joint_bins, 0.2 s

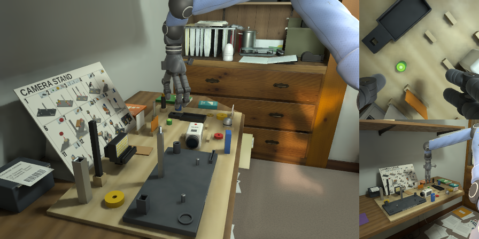R joints 19 131 -35 105 -70 35 6, 384 -829 135, -1 1 -100, 8 100 1, 85, tips 0 -60 177, 15 47 178, -15 47 178. Torso joints 413. Base. Camera 913 -4 461, -51 -77 -39, -83 56 0

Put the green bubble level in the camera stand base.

128 127 125 126 130 129 127 111 128 132 128 128 122 128 128 122 128 127 128 128 128
